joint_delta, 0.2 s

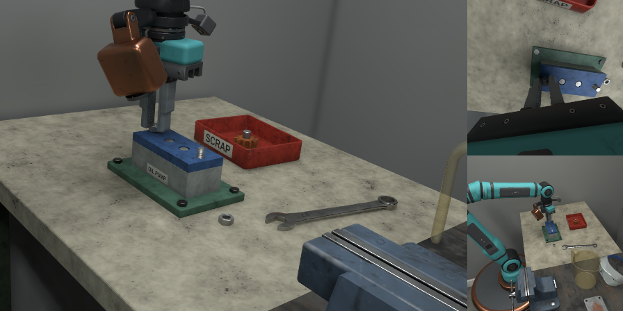R joints -13 -25 130 0 75 171, 386 73 79, 0 0 -100, 37 -93 0, 16. Camera -76 -586 339, 64 68 -35, 75 -65 11

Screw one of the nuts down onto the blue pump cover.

R499500501500500400511
